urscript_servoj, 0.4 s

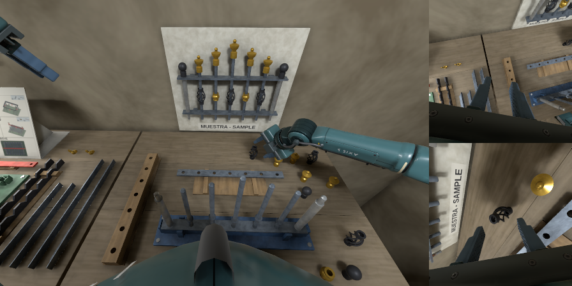R joints 70 49 -88 95 -121 46 107, 575 -188 96, 51 27 -82, -62 -54 -57, 58. L joints 125 69 -96 92 -76 90 -1, 488 375 422, 39 -19 -90, -44 -90 0, 33. Torso joints 429. Base. Head 0 43. Camera 112 0 561, 73 0 -69, 0 -100 0
servoj([1.2243, 0.8474, -1.5317, 1.6645, -2.1088, 0.8077, 1.8696]) # right
rq_move(120) # right
servoj([2.1748, 1.2104, -1.6747, 1.6088, -1.3234, 1.5730, -0.0167]) # left
rq_move(177) # left
set_torso([0.429])
set_base([0.000, 0.000, 0.0000])
set_head([-0.0017, 0.7551])

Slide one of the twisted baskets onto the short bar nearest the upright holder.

servoj([1.2423, 0.8455, -1.5661, 1.6951, -2.1937, 0.8185, 1.7639]) # right
